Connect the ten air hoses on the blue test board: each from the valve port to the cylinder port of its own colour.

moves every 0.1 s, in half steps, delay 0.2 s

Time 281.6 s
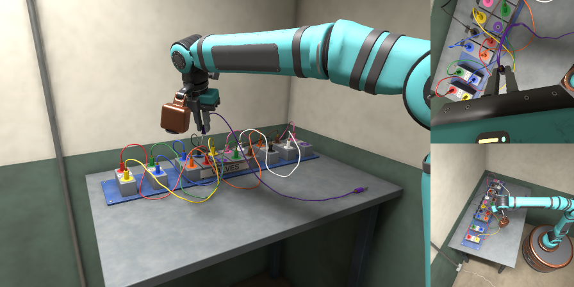C519 R492561462512594532593500464014

R547506600539476491500
R543516593535478492500
R533534575527482494500
R524552554522486497500
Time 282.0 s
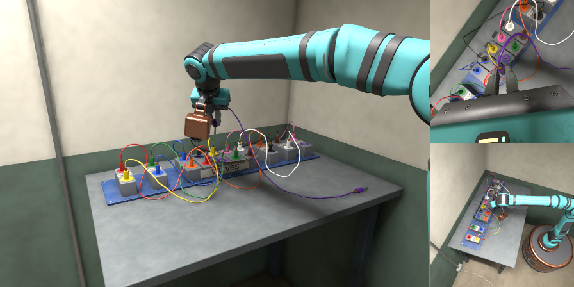C519 R501561481512583555597500478014

R515570529
R509578512
R505578503502498500500
R502574500
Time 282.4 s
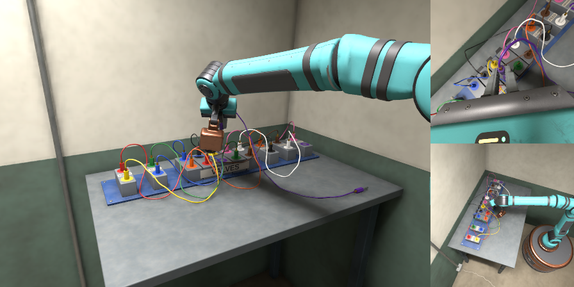C519 R505568492509574567599500486014

R502558498
R502540498
R502520498
hold
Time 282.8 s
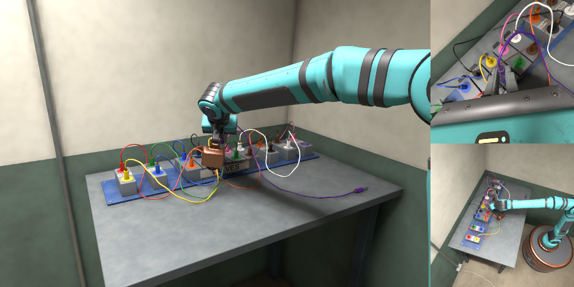C519 R505581493509573568599500487014

hold
hold
R502504500
R502510500
R504520499
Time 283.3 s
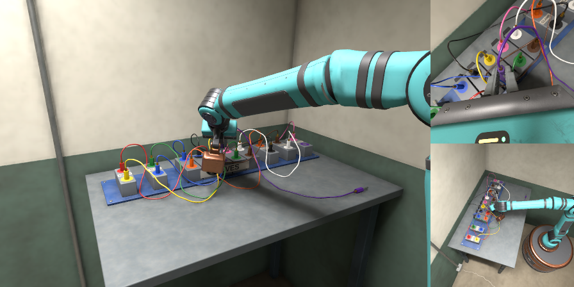C519 R505584493509573568599500487014

R504524499
R503526497
R502524498
R502524498
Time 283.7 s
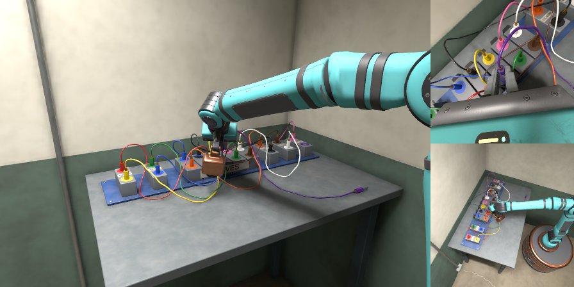C519 R506587493509573568599500487014

R502526500
R502528500
R502530500498500500500
R502532500
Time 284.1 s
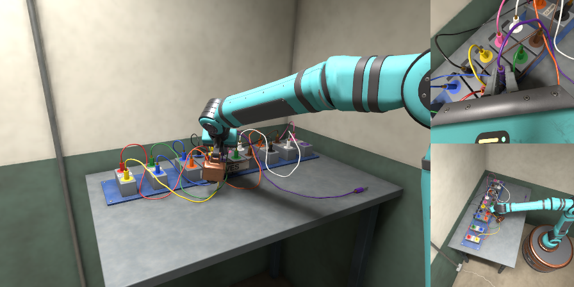C519 R506592493509573568599500487014

R502534500494500499500
R502540502
R502540502
R502534502492500502500
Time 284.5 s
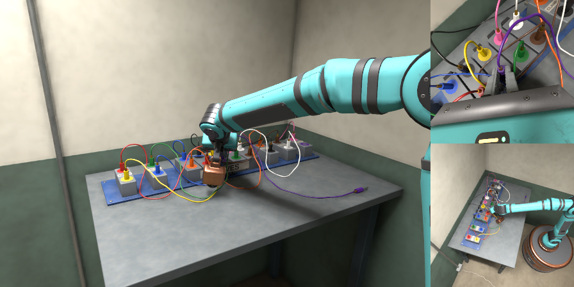C519 R506595493508572569599501487014

R502534502
hold
R502534502
hold
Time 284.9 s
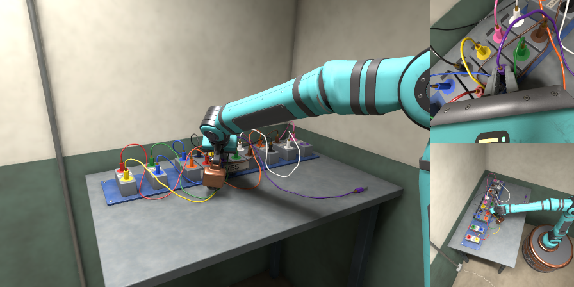C519 R506597493508573568599501488014

hold
R502514502496502499500
R502498500498502498500
R502494500
R502494500500500500510
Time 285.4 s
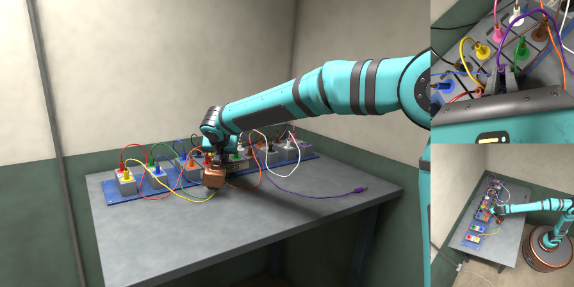C519 R506597493508573568599501488014

hold
hold
hold
R502494498
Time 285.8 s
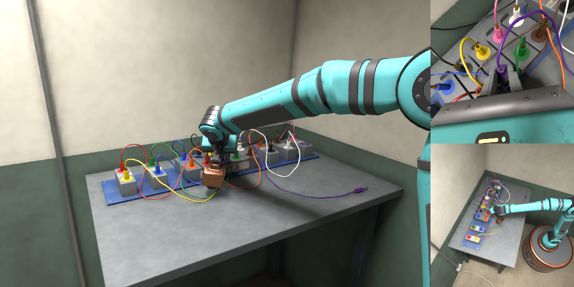C519 R506597493509573568599500487024

R501482494
R501466487500502502500
R500442482499508504500
R499424476500514508500
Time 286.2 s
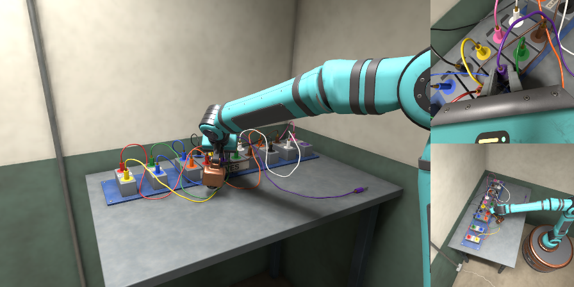C519 R506595493509573568599500487024

R500412471500528518500
R507414470502544528500
R527426467503564540500
R554446465507580550500
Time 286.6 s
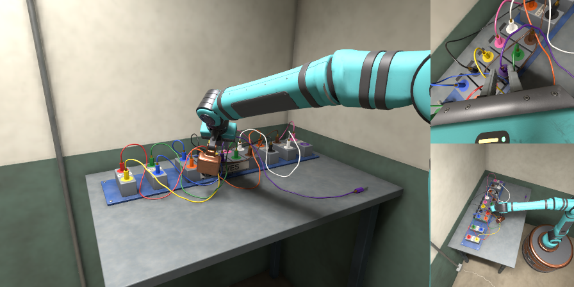C519 R505583488511574567597507477024

R588470464513594559500
R616494461520602561500
R637510461525608564500
R647520461529612563500
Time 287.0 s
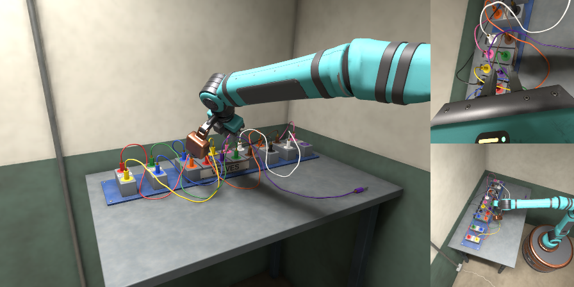C519 R515575483520575563569535437024

R651522462533612562500
R653524461536614561500
R655524461540612559500
R657522459544614558500
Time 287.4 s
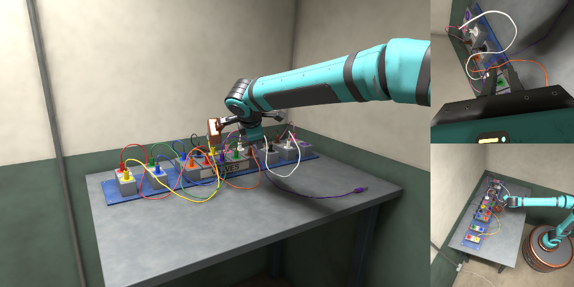C519 R540578476532575558500562421024

R657522459545612555500
R657522459549612553500
R659524458552612550500
R658524456554612547500
